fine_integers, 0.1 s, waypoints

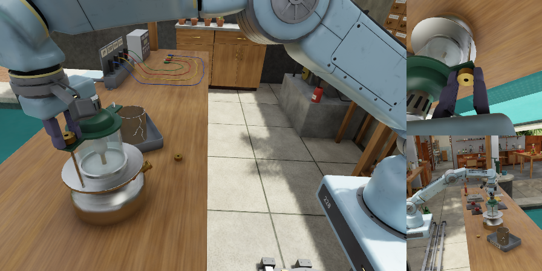R 736 32 233, 0 0 -100, 33 94 0, 23. Base. Camera 504 343 460, -1 -84 -55, -100 -2 5
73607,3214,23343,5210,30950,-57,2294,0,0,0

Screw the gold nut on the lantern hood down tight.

74016,2941,23347,9261,29987,77,1406,-2,-48,-1
